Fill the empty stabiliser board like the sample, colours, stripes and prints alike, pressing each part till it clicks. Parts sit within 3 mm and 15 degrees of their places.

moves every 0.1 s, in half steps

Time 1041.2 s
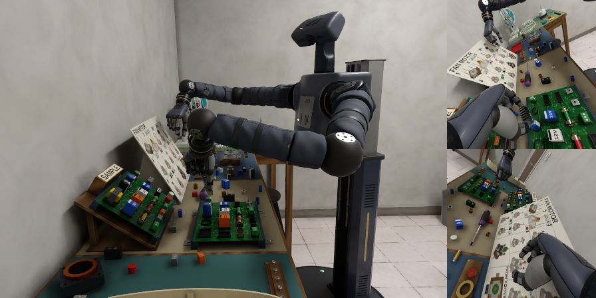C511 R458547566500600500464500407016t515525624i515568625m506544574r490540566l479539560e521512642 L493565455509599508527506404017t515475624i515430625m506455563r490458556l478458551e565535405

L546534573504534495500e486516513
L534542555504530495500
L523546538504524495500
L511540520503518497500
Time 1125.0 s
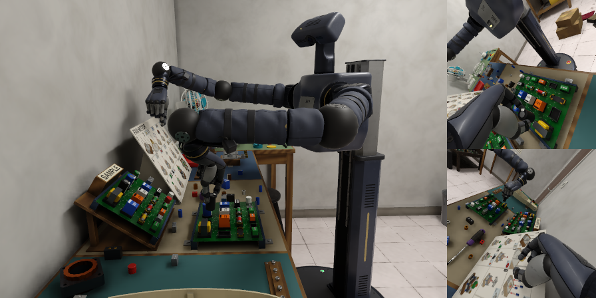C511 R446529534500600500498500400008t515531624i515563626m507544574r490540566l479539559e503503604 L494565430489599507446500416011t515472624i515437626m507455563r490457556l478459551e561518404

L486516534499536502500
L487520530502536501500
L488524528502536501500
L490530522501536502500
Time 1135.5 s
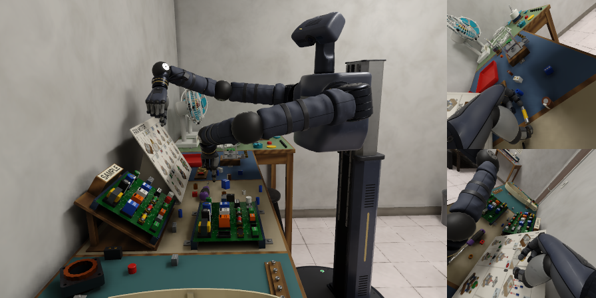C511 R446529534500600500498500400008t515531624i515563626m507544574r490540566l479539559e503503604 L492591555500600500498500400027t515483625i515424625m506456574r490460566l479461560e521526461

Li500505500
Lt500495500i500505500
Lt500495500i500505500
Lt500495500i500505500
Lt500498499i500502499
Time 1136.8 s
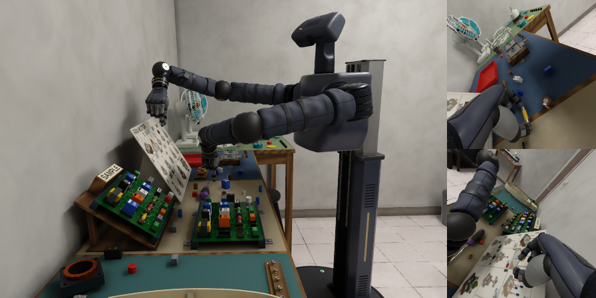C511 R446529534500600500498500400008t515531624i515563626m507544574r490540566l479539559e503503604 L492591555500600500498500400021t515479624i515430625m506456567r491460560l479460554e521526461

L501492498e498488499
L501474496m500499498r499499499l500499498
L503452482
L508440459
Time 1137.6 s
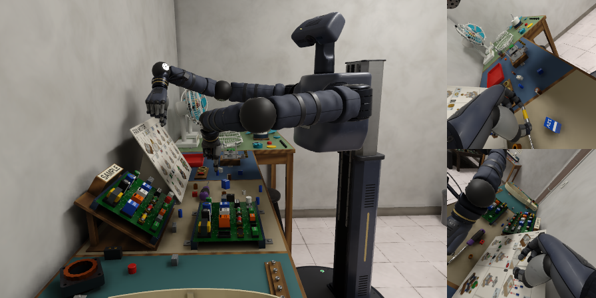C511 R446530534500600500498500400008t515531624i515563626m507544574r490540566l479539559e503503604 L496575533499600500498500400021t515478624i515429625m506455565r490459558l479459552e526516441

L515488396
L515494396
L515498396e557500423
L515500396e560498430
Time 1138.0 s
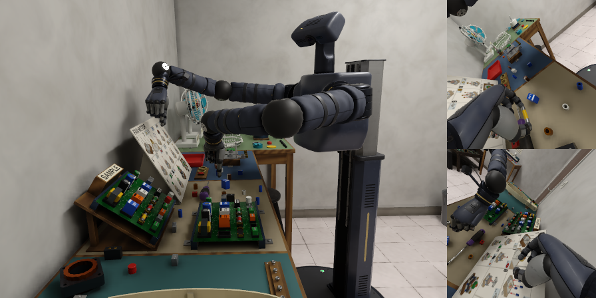C511 R446529534500600500498500400008t515531624i515563626m507544574r490540566l479539559e503503604 L499573510499600501498501400021t515478624i515429625m506455565r490459558l479459552e538516422

L515500396e562498435
L515500396e565498440
L515500396
L515500396
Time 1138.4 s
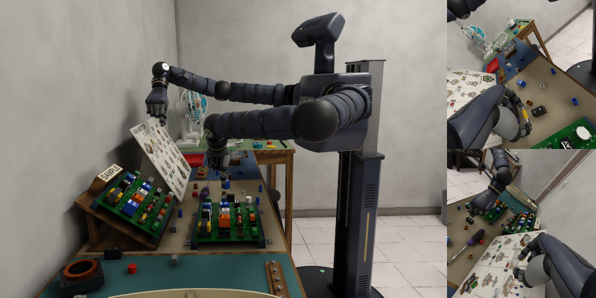C511 R446529534500600500498500400008t515531624i515563626m507544574r490540566l479539559e503503604 L503573486499600501498501400021t515478624i515429625m506455565r490459558l479459552e553516409

L515500396
L515500396e564498464
L515500396e563492468
L515502396e560494473
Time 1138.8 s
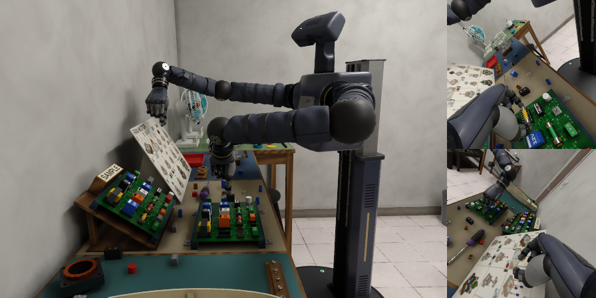C511 R446530534500600500498500400008t515531624i515563626m507544574r490540566l479539559e503503604 L506573463499600501498501400021t515478624i515429625m506455565r490459558l479459552e568516400

L515502396e552498479
L515504396e546498484
L515506396498498499500
L515510398
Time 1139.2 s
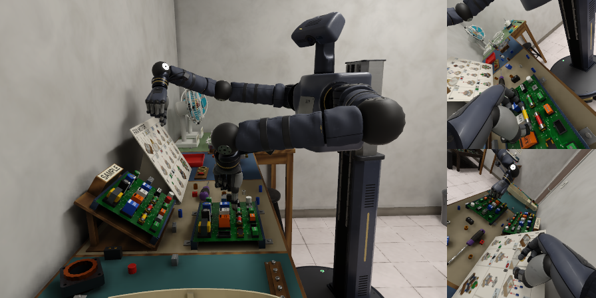C511 R446529534500600500498500400008t515531624i515563626m507544574r490540566l479539559e503503604 L510575439499600500499500400021t515478624i515429625m506455565r490459558l479459552e580515396

L513516410
L510520430
L507524452
L504524472
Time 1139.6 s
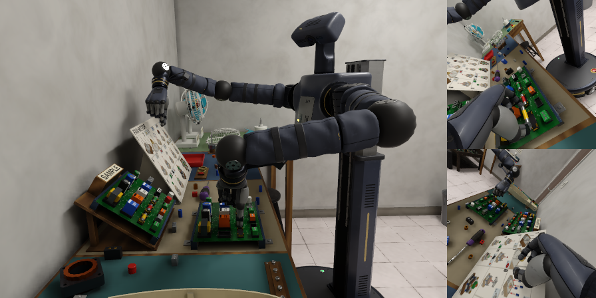C511 R446529534500600500498500400008t515531624i515563626m507544574r490540566l479539559e503503604 L512579425500600500499500400021t515478624i515429625m506455565r490459558l479459552e585517395

L502518486
hold
hold
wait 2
L500502500
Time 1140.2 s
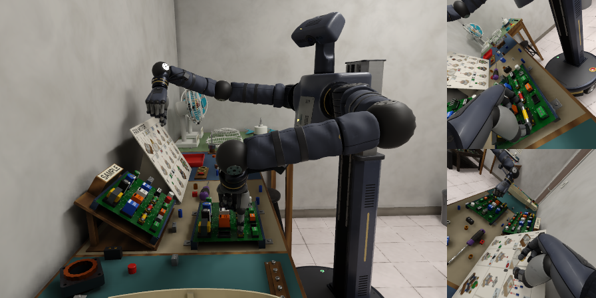C511 R446529534500600500498500400008t515531624i515563626m507544574r490540566l479539559e503503604 L512581424500600500498500400021t515478624i515429625m506455565r490459558l479459552e585517395

L498504499501500498500
L498508499
L500510500
L501508502
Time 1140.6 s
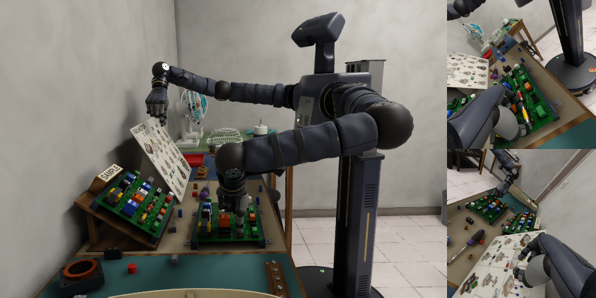C511 R446529534500600500498500400008t515531624i515563626m507544574r490540566l479539559e503503604 L512582424500600500499500400021t515478624i515429625m506455565r490459558l479459552e584518395

L501506502
L500502500
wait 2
Lt501495499i500505499r500499499
Lt500498500i500502500r500499500
Lt500501500i500499500r500501500
Lt500502500i500498500r500501500
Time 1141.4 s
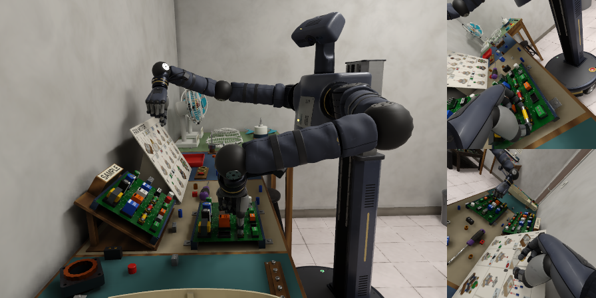C511 R446529534500600500498500400008t515531624i515563626m507544574r490540566l479539559e503503604 L512583424500600500498500400023t515479624i515428626m506455565r490459558l479459552e584518395

Lt500503500i500497500
hold
Lm500500501r500500501l500500501
Lm500501505r500500503l500501504
Lm500501507r500501503l500501503
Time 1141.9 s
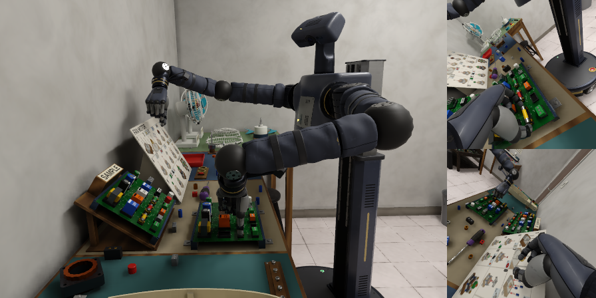C511 R446529534500600500498500400008t515531624i515563626m507544574r490540566l479539559e503503604 L512583424500600500498500400026t515481624i515425626m506456568r490459560l478460554e584518395

L500490500m500501507l501502503
L500480500r500500502l501501503
L502480501r500500502
L501486502t500495500i500505500m500500501r500500505l500500503
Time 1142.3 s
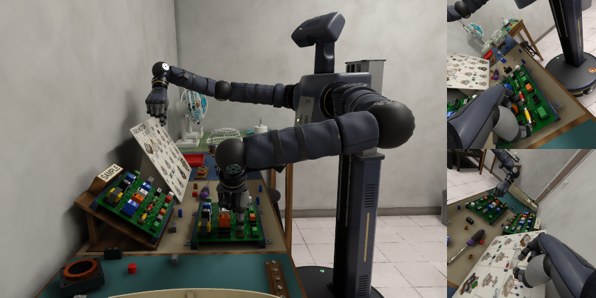C511 R446529534500600500498500400008t515531624i515563626m507544574r490540566l479539559e503503604 L512580424500600500498500400026t515482624i515425626m506457573r490460562l479461557e584517395

Lt500492500i500509500
L500500500t500495499i500505499r500500502
Lt500498500i500503500r500500501
L500502500t500497500i500504500
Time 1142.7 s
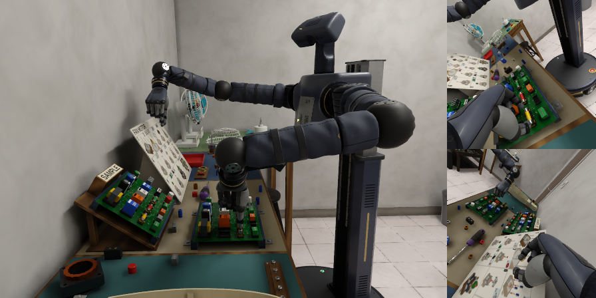C511 R446529534500600500498500400008t515531624i515563626m507544574r490540566l479539559e503503604 L512580424500600500498500400016t515475624i515432625m506457574r490460566l479461559e584517395

L500504500
Lt500496500
L500502500i500503499
L500502500t500493498i501508498m500500498r500500498l500499498
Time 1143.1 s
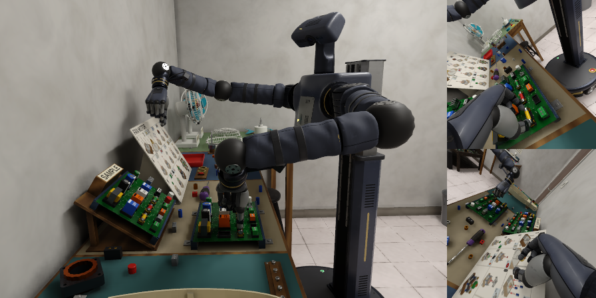C511 R446529534500600500498500400008t515531624i515563626m507544574r490540566l479539559e503503604 L512580424500600500498500400010t516471624i515437625m506457574r490460566l479461559e584517395

L500506500t500499500i500501500m500500501r499500500l500499500
L500512500t500496499i500503499m500500499r500499499l500500499
L501528498t499502501i499496501m500500502r500500501l500500501e498502501
L501542496t499502501i499495501e493504502
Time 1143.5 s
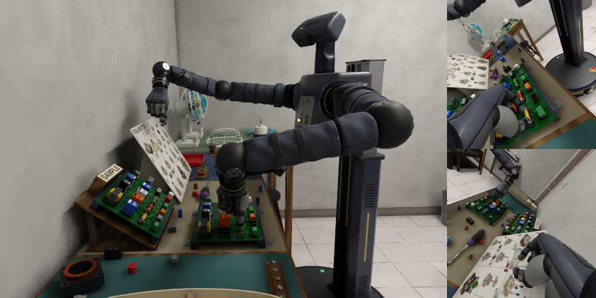C511 R446529534500600500498500400008t515531624i515563626m507544574r490540566l479539559e503503604 L512582424500600500499500400004t516467623i516441624m506457574r490460566l478461559e584517395

L501538496i499495502
Lt500498500i500500501m500499499r500500499l501500500
Lt500496500i500502500m500500497r500500497l501500497
Lt500496499m500500497
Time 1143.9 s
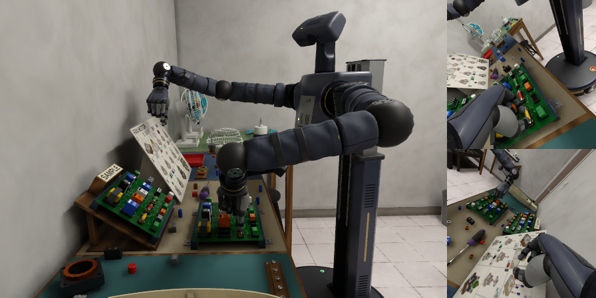C511 R447529535500600500498500400008t515531624i515563626m507544574r490540566l479539559e503503604 L512582424499600500499500400004t516468623i516441624m506457573r490460564l479461558e583517395

L502532494i500501500
L501514496t500498500i500499500l501500500
L499490498501498498500t499502501i499496501m500500501r500500502l500500502
L493474496500486500500t499505501i499493501m500500502
